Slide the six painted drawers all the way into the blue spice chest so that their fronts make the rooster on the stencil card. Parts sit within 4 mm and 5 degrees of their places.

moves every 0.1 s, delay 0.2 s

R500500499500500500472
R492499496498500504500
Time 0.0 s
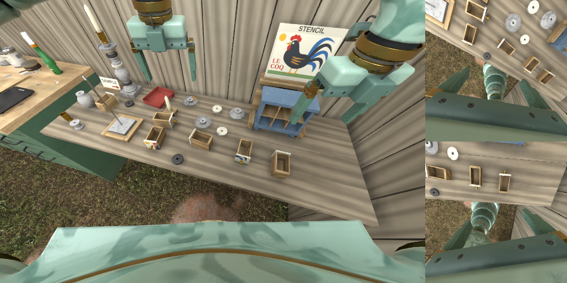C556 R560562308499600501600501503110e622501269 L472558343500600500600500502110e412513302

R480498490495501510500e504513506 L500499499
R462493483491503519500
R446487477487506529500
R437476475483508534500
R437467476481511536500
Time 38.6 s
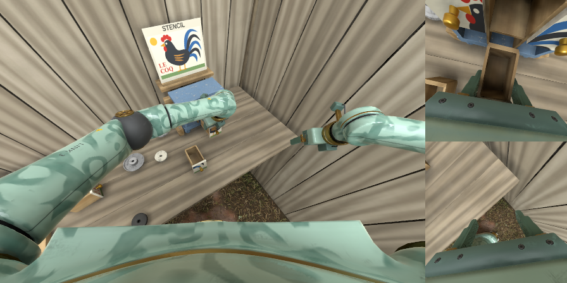C556 R588614329500590543600500502082e636540258 L499633365480592535586499551058e452567305

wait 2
L497500503500499501500
L495500506
L495500508
L495500509
L494499511
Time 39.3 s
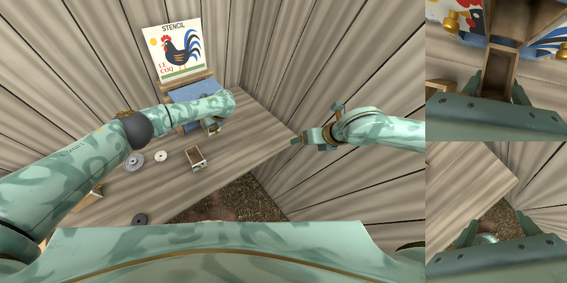C556 R588614329500590543600500502082e636540258 L498633366479591535586500552058e452567305

L492499512
L491499514
L490500515
L492499512
L494499509
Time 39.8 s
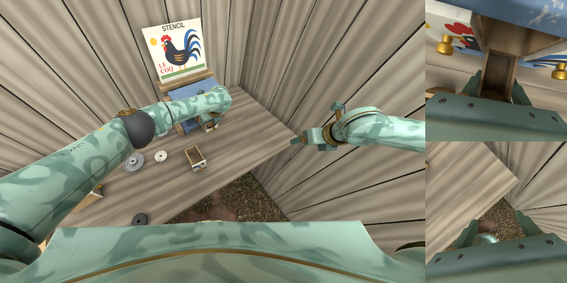C556 R588614329500590543600500502082e636540258 L494633372479591535586500552058e454566305

hold
hold
hold
L499500500
L499500500500500500521
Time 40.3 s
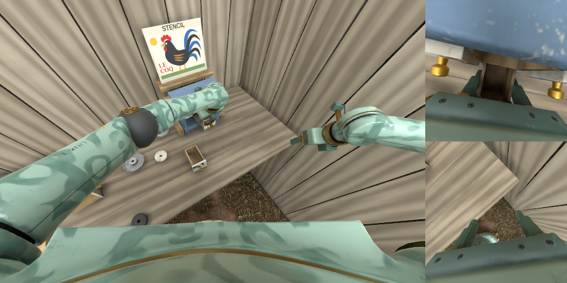C556 R588614329500590543600500502082e636540258 L492633376479591535586500552058e456565305

hold
hold
hold
L501500498
L507500488
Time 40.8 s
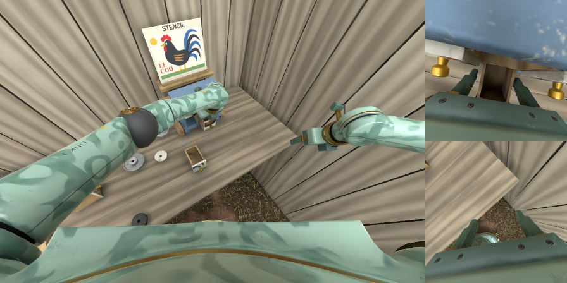C556 R588614329500590543600500502082e636540258 L492633376479591535586500552079e456565305

L514500476501500500500e489503501
L518500470
L518500470
L512500479
L506500490500500500462
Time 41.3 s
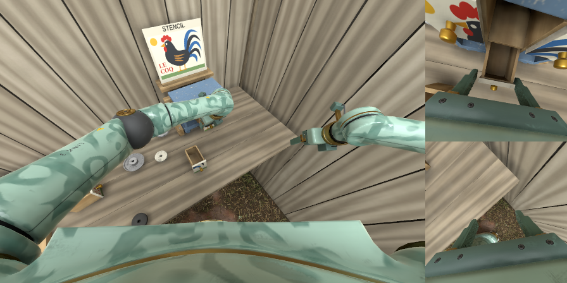C556 R588614329500590543600500502082e636540258 L497633367479591536586499552079e453567305

hold
hold
hold
hold
L497499504
L493499510
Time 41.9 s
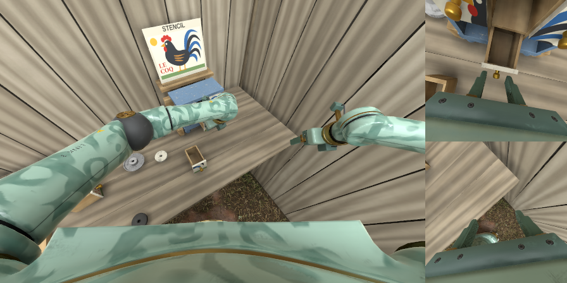C556 R588614329500590543600500502082e636540258 L500634363479591536586499552041e452568305

L489500517
L487500521
L486500522
L487499521
L489499517
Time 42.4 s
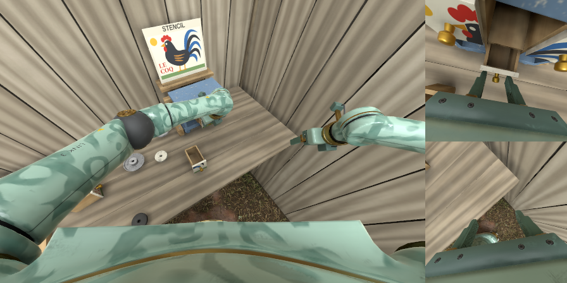C556 R588614329500590543600500502082e636540258 L495634370479591536586499552041e453567305

L492499512
L495499508
L497499505
hold
L498500501
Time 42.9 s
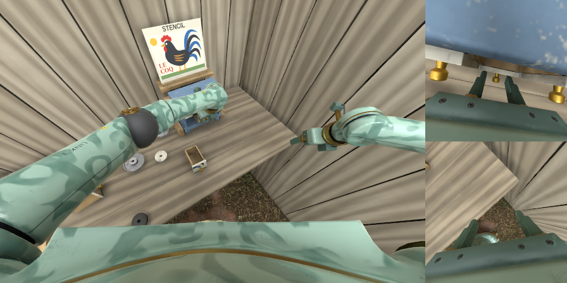C556 R588614329500590543600500502082e636540258 L491634377479591536586499552041e456565305

L498500501
hold
R498500500 L500499499
R487501499500498500500 L504495492
R474503498500496500500e493497521 L509491482500500500540
R458505496500494500500 L507486468500501500540e469500505
R446507495500493500500 L499482459500503501530
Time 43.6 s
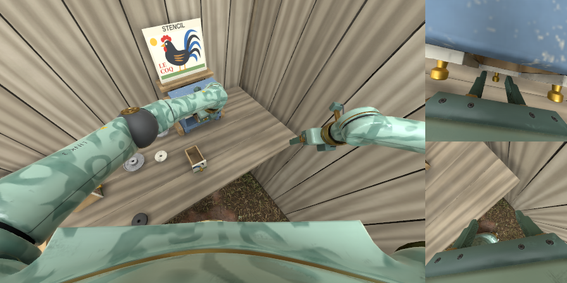C556 R586614329499590543600500503082e635540259 L491633377479591536586499552041e455565305

R437509494500491500500 L476483460500506501500
R433509494500491500500 L455488467499508500500
R431509494500490500500 L441491472499509500500
R431509494500490500500e453510552 L439492473499510500500
R432509494500490500500e447510548 L439492473499510501500
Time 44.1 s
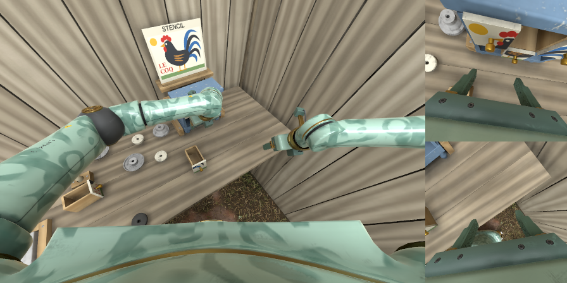C556 R558618327494590542599500516082e624541282 L485625359482591538589499545082e430566306

R432509494500491500500e443510543 L440491473499509501500
R431509495500491501500 L440491473499509501500
R432510494500490501500 L439491473499510501500
R433509494500490500500 L439491473499510501500
R435509494500491500500e440512516 L440491473499509500500
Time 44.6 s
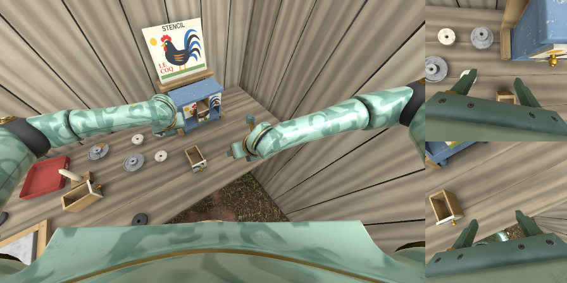C556 R523623324487591540595499532082e596546305 L454620346488590541596500529082e395562293

R441508494500492501500e447509510 L441492473499509500500
R450506496500493501500 L443491474500509501500
R463505497500494500500 L449492477500508501500
R474503498500496500500 L457493481500507500500
R486501499 L468495486500505500500
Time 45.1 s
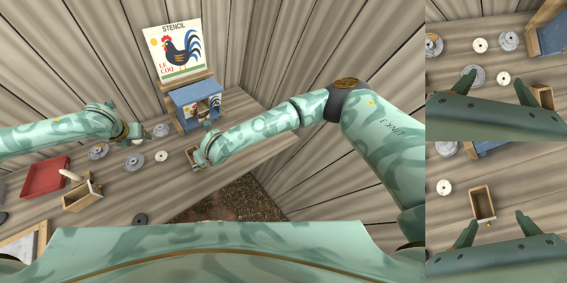C556 R491628321481591537589500546082e568553313 L424616332495591542599500512082e371553266

R495500500500499501500 L477496489499504500500
R500500500 L488498494
L496499498
hold
hold
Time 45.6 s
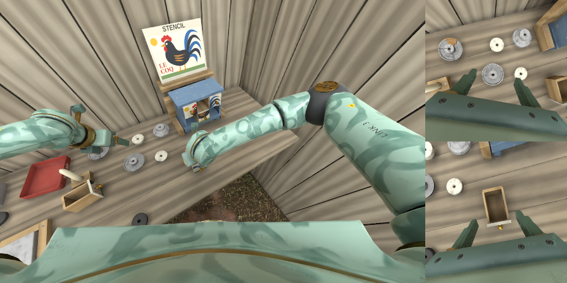C556 R483629321479591536587500549082e561554313 L408614326499591542600500503082e364546249

hold
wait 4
R498511504
R496524509501501501500
R495533510
R495534510500501501500
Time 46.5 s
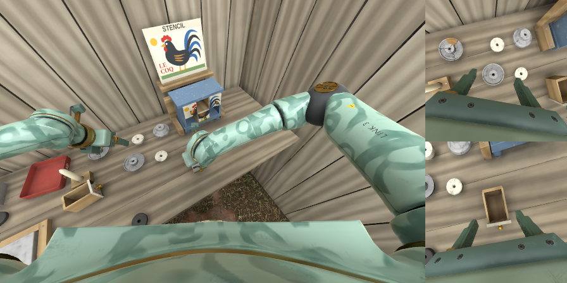C556 R483631321479591536587500549082e561555313 L408614326499591542600500503082e364546249

R496529507
R498521504500500500470 L500499499
R500510502
hold
hold
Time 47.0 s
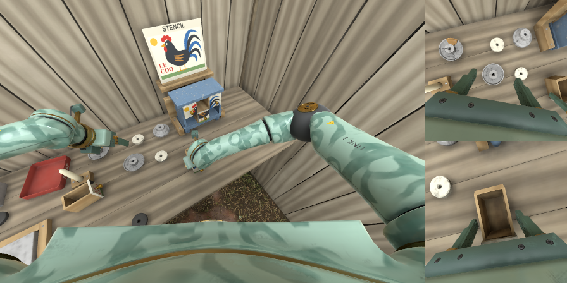C556 R481646326479591537588501548077e558566309 L408614325499591542600500503082e364546249

hold
R500499500500500500492
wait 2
R500488499e501490504
R500474500e503482507
R502457502e507471510
R505447505e512464510
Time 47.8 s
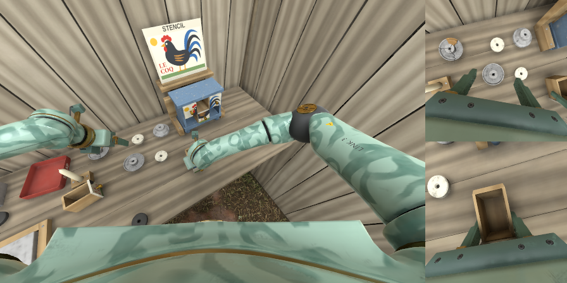C556 R481645326479591537588501548057e558565310 L408614325499591542600500503082e364546249

R518452518e523466507
R531467533500499500500e534473503
R541483544
R544494549500499500500
R545499550500499500500
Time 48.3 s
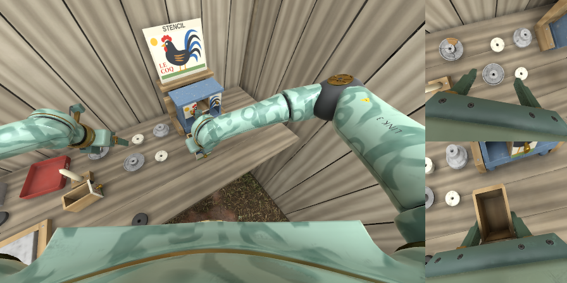C556 R488624333479591537587501549057e568550314 L408614325499591542600500503082e364546249

R544500549500499500500
R540503548500499500500
R532508546501498500500
R516514540
R502519531
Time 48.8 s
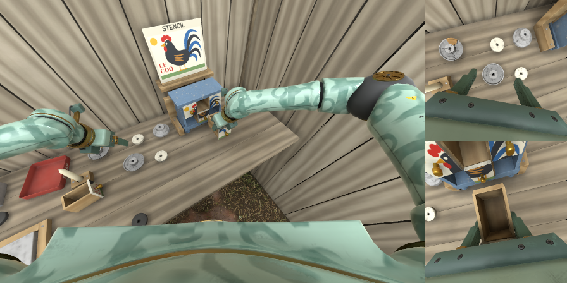C556 R510623359478591536586501551057e584548311 L408613325499591542600500503082e363545249

R493518521
R491515513
R494508506
hold
R499500499
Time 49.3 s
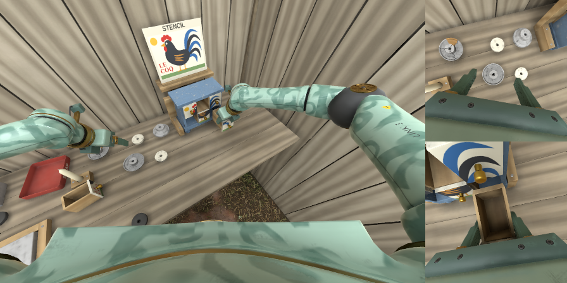C556 R513631374477591536586501552057e577555311 L408613325499591542600500503082e364545249

hold
hold
hold
R498499502499500500500
R496499505
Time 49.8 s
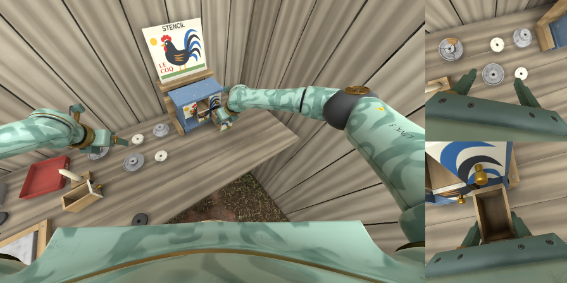C556 R512632374477590536586501552057e576556311 L408613325499591542600500503082e364545249

R495499508
R495500509
R494499510
R492499512
R491498514
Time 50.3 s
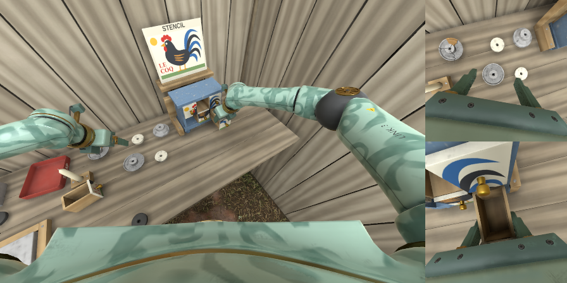C556 R510632378477591535586502552057e572557311 L408613325499591542600500503082e364545249

R491499515
R492499513
R494499510
hold
hold
